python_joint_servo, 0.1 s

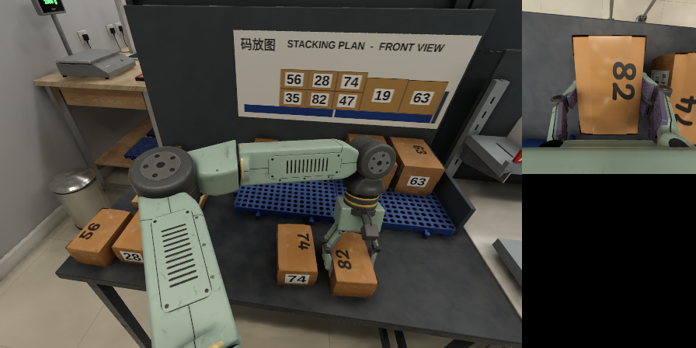R joints -29 100 87 113 65 92 101, 561 -207 856, -26 3 -97, 9 100 0, 82. Torso joints 610. Base. Head -1 38. Camera 242 -2 1352, 79 -2 -61, -2 -100 0
arm.servo_j([-0.506, 1.749, 1.515, 1.970, 1.128, 1.606, 1.765])
arm.gripper.move(0.082)
torso.move(0.610)
base.move(0.000, 0.000, 0.000)
head.move(-0.025, 0.660)

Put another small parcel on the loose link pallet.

arm.servo_j([-0.508, 1.766, 1.490, 1.964, 1.103, 1.624, 1.764])
arm.gripper.move(0.080)
head.move(-0.028, 0.660)
